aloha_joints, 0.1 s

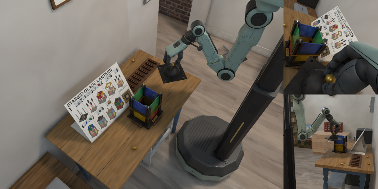R joints -16 -1 146 20 -111 -19, 399 172 280, 0 -1 -100, 68 74 -1, 15, tips 20 37 148, 31 70 150, 7 71 150, -13 52 67. Torso joints 747. Base. Camera -16 1113 1285, 34 -51 -79, -82 -57 1
[-0.274, -0.017, 2.541, 0.342, -1.940, -0.335, 0.13, 0.020, 0.037, 0.148, 0.031, 0.070, 0.150, 0.007, 0.071, 0.150, -0.013, 0.052, 0.067, 0.747, 0.000, 0.000, 0.000]

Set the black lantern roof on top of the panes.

[-0.430, 0.063, 2.534, 0.159, -1.960, -0.143, 0.00, 0.021, 0.054, 0.143, 0.029, 0.063, 0.147, 0.007, 0.061, 0.146, -0.013, 0.052, 0.067, 0.748, 0.000, 0.000, 0.000]
